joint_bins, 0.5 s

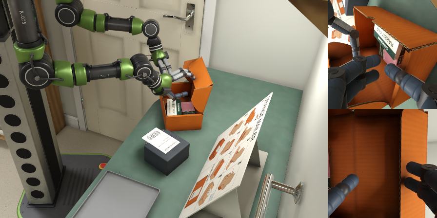R joints -19 -8 95 4 -53 -8, 561 -37 145, 87 40 -27, 25 11 96, 63, tips 0 -41 145, 12 40 147, -12 37 146. L joints -2 -6 92 17 -71 -73, 490 63 98, 36 -80 -49, -5 50 -86, 5, tips 0 12 145, 12 -11 147, -12 -11 147. Torso joints 745. Base. Camera 437 -1145 908, 2 78 -62, 100 -1 2

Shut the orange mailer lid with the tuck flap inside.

115 139 161 117 41 145 128 128 128 128 128 128 128 128 131 128 128 128 128 128 128 128 73 128 128 128 128 128 128 128 128 128 128 128 128 128
